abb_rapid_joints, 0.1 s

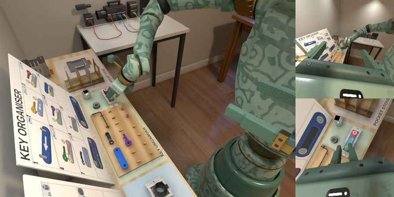R joints 61 67 -88 110 56 -92 -41, 452 -439 56, 38 -47 -80, -78 -62 -1, 21. L joints 23 28 -20 143 -120 65 -42, 341 17 354, 21 -97 -7, -97 -21 -13, 110. Torso joints 367. Base. Camera 613 134 577, -37 -63 -69, -87 50 1
T_ROB_R: MoveAbsJ [61.1,67.2,-87.7,110.5,56.0,-92.3,-41.4], vmax, fine, tool0;
T_ROB_R: g_MoveTo 21.5;
T_ROB_L: MoveAbsJ [22.6,27.7,-19.9,142.6,-120.5,65.1,-41.9], vmax, fine, tool0;
T_ROB_L: g_MoveTo 110.0;
Set_torso [366.7];
Set_base [0.0,0.0,0.0];

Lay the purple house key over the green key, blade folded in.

T_ROB_R: MoveAbsJ [63.4,62.5,-84.8,106.9,70.2,-103.2,-30.0], vmax, fine, tool0;
